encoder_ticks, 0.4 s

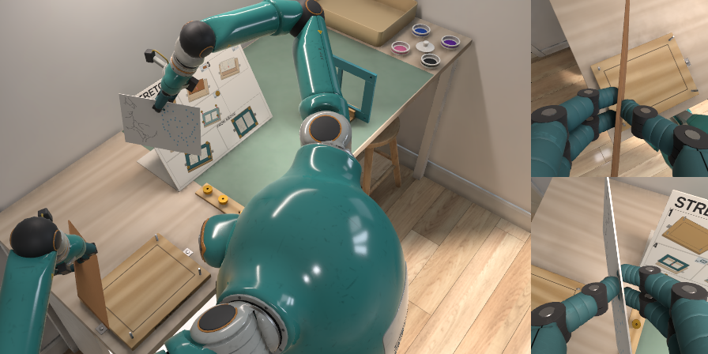R joints 97 86 -57 126 -88 86 -29, 431 -239 1169, 50 5 -86, 8 -100 -1, 0, tips 0 -7 144, 12 6 146, -12 6 146. L joints 69 70 -35 123 -85 85 -65, 409 156 1085, 24 -36 -90, -70 -71 10, 0, tips 0 7 144, 12 -7 146, -12 -7 146. Torso joints 487. Base. Camera -187 549 1990, 27 -61 -74, -92 -39 -2
3150,3026,1402,3481,1050,3024,1713,0,0,-7,144,12,6,146,-12,6,146,2837,2844,1645,3451,1084,3014,1310,0,0,7,144,12,-7,146,-12,-7,146,487,0,0,2048

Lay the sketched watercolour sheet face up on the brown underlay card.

3149,3027,1402,3481,1050,3023,1712,0,0,7,137,12,-5,141,-12,-5,141,2809,2772,1619,3401,1119,3006,1126,0,0,-8,137,12,10,137,-12,10,137,487,0,0,2048
